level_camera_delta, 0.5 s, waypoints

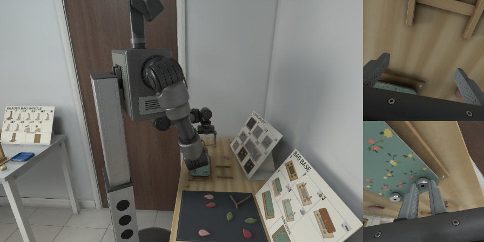R 73 664 1204, 22 89 40, -88 0 48, 18. L 152 647 1323, 0 100 -6, 100 0 1, 110. Base. Camera 714, -1 34 94, 100 2 0

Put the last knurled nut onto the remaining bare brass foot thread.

R500501500500500500512 L500501501499500500500 B500500500
